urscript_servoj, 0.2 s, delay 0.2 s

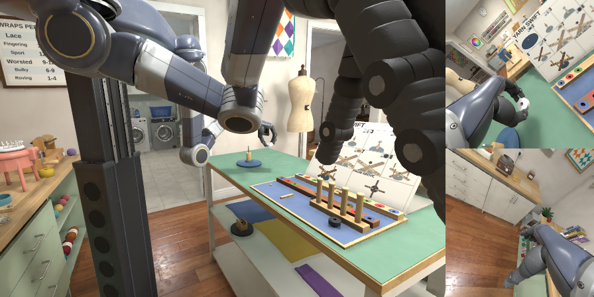R joints -26 69 57 104 -73 -89 1, 468 -395 332, 2 1 -100, 41 -91 0, 96, tips 15 -12 123, 21 106 124, 4 106 125, -13 107 122, -28 104 102. L joints 63 4 -2 115 21 -72 -25, 343 513 167, 19 15 -97, -80 -55 -25, 24, tips 15 -28 124, 23 -67 125, 5 -66 125, -10 -42 56, -22 -42 51. Torso joints 678. Base. Camera 409 -523 375, -27 94 -22, 96 27 -4
servoj([-0.4591, 1.2060, 0.9917, 1.8082, -1.2723, -1.5480, 0.0138]) # right
rq_move(0) # right
set_thumb([0.015, -0.012, 0.123]) # right
set_index([0.021, 0.106, 0.124]) # right
set_middle([0.004, 0.106, 0.125]) # right
set_ring([-0.013, 0.107, 0.122]) # right
set_little([-0.028, 0.104, 0.102]) # right
servoj([1.0957, 0.0654, -0.0281, 2.0102, 0.3686, -1.2529, -0.4302]) # left
rq_move(191) # left
set_thumb([0.015, -0.028, 0.124]) # left
set_index([0.023, -0.067, 0.125]) # left
set_middle([0.005, -0.066, 0.125]) # left
set_ring([-0.010, -0.042, 0.056]) # left
set_little([-0.022, -0.042, 0.051]) # left
set_torso([0.678])
set_base([0.000, 0.000, 0.0000])

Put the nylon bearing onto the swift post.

servoj([-0.4596, 1.2062, 0.9910, 1.8093, -1.2730, -1.5483, 0.0132]) # right
servoj([1.3321, 0.3836, 0.0479, 1.7004, 0.4869, -1.5047, -0.6650]) # left
rq_move(231) # left
set_thumb([0.016, -0.043, 0.120]) # left
set_index([0.022, -0.059, 0.123]) # left
set_middle([0.005, -0.058, 0.123]) # left
set_ring([-0.011, -0.042, 0.056]) # left
set_base([0.000, 0.000, -0.0004])
